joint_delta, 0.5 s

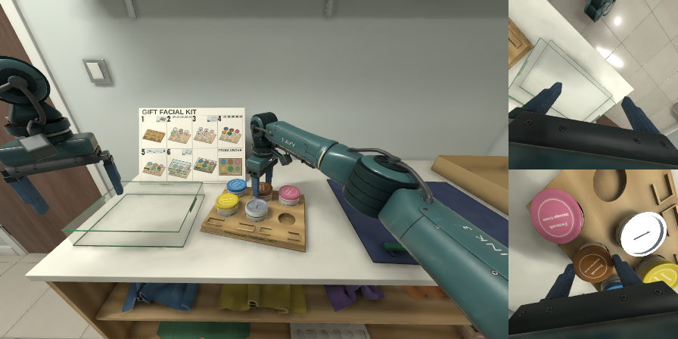R joints 92 -2 -82 38 -96 96 163, 601 -21 59, 1 0 -100, -84 55 -1, 68. L joints 144 65 -126 105 -67 99 -115, 398 350 175, 0 0 -100, -50 87 0, 110. Torso joints 244. Base. Camera 118 1 398, 87 1 -49, 1 -100 0

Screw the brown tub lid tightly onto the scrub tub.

R499503499507500499516511 L500500500499500500500500 B500500500
